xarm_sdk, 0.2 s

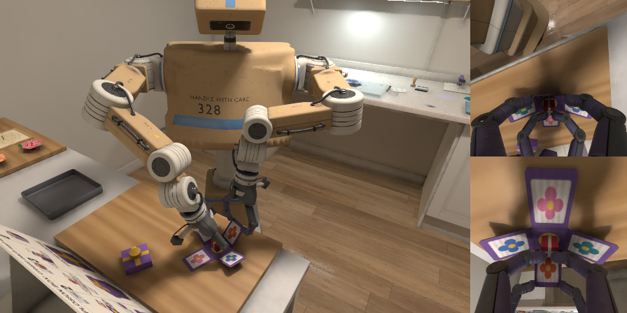R 385 -34 918, -25 36 -90, -82 -57 0, 6, tips 0 -12 130, 0 11 131. L 351 14 939, 11 -15 -98, 82 58 0, 44, tips 0 31 130, 0 -30 131. Base. Camera 969 -17 1530, -86 4 -51, 3 100 1
right.set_servo_cartesian([384.9, -33.9, 917.9, 180.0, 26.0, -54.9])
right.set_gripper_position(40)
right.move_thumb(0.0, -11.8, 130.0)
right.move_index(0.0, 10.7, 130.8)
left.set_servo_cartesian([351.2, 13.5, 938.7, -179.9, 10.9, 125.2])
left.set_gripper_position(297)
left.move_thumb(0.0, 30.5, 129.7)
left.move_index(0.0, -30.2, 130.9)
base.move(0.0, 0.0, 0.0)

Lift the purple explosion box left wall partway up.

right.set_servo_cartesian([384.6, -34.0, 915.9, 179.9, 25.9, -55.0])
right.set_gripper_position(59)
right.move_thumb(0.0, -13.9, 131.6)
right.move_index(0.0, 11.8, 132.3)
left.set_servo_cartesian([347.4, 19.3, 932.4, -179.8, 10.9, 125.1])
left.set_gripper_position(195)
left.move_thumb(0.0, 26.0, 128.2)
left.move_index(0.0, -23.7, 128.9)
